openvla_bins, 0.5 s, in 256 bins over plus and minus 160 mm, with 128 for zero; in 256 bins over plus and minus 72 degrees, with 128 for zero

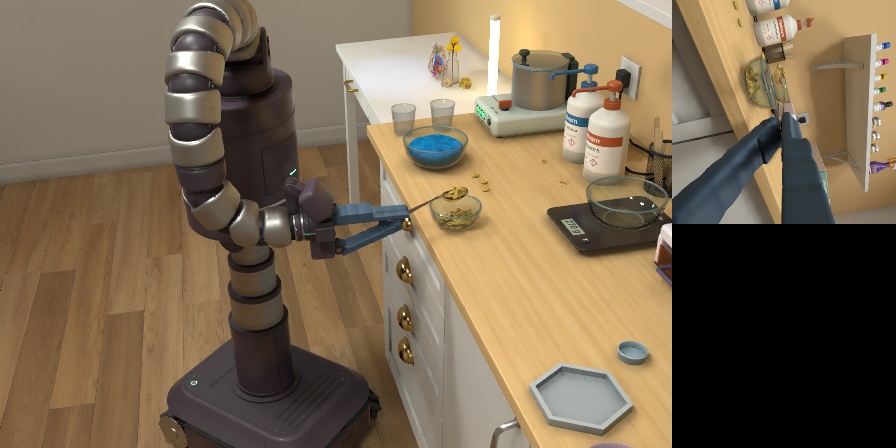R 128 -19 1562, 99 -10 4, -7 -84 -54, 3. Camera 831, -5 -87 -50

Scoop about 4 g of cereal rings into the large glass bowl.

128 129 128 131 128 128 0
